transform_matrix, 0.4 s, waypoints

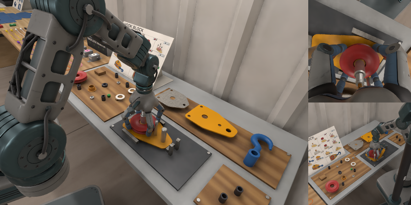R 473 29 31, 0 0 -100, 8 100 0, 102, tips 0 -60 157, 60 0 157, 0 62 157, -62 0 158. Base. Camera 252 -461 540, 38 70 -60, 90 -44 5
matrix: -0.997 0.077 -0.002 0.473 0.077 0.997 0.005 0.029 0.003 0.005 -1.000 0.031; gripper: 0.102; thumb: 0.000 -0.060 0.157; index: 0.060 0.000 0.157; middle: 0.000 0.062 0.157; ring: -0.062 0.000 0.158
base: 0.000 0.000 0.000

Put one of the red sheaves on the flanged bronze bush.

matrix: -0.997 0.077 -0.001 0.473 0.077 0.997 0.005 0.029 0.001 0.005 -1.000 0.030; gripper: 0.091; thumb: 0.000 -0.061 0.157; index: 0.059 0.000 0.157; middle: 0.000 0.061 0.157
